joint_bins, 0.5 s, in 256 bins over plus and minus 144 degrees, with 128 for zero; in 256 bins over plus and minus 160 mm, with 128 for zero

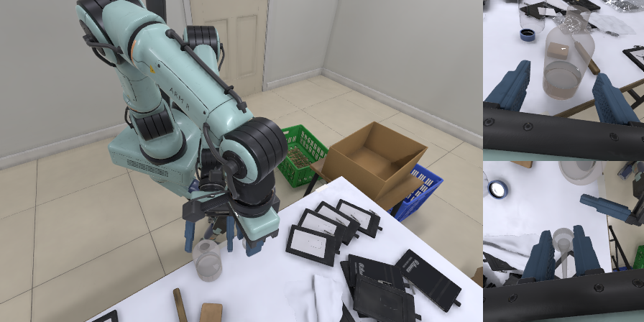R joints 48 4 18 91 -14 66 -69, 269 -460 131, 0 0 -100, -64 77 0, 26. L joints -73 65 -16 96 163 40 6, 179 -451 51, 23 -93 -29, -97 -24 0, 80. Torso joints 201. Camera 302 -672 535, -16 71 -68, 97 23 0

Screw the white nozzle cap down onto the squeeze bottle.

131 121 121 135 133 126 71 0 129 132 129 120 127 124 129 184 128
